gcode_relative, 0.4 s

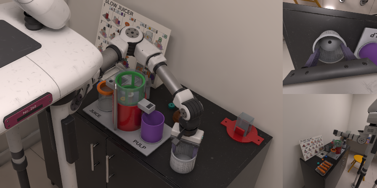R 543 -311 69, 0 0 -100, -34 94 0, 69. Base. Camera -380 -844 1267, 58 48 -66, 67 -74 5

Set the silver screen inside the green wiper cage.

G91 G1 X1.5 Y20.6 Z56.4 A0.0 B0.0 C0.0 S74.3
